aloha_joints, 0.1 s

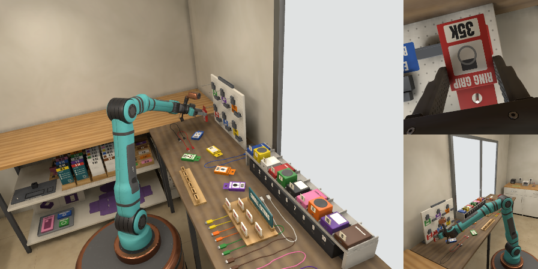R joints -48 10 107 -82 44 104, 710 487 911, 91 -2 -42, 2 100 0, 55. Camera 97 -1264 1759, 28 83 -48, 92 -37 -11
[-0.834, 0.182, 1.862, -1.432, 0.766, 1.822, 0.50]

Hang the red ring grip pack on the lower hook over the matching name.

[-0.810, 0.206, 1.837, -1.441, 0.745, 1.817, 0.46]
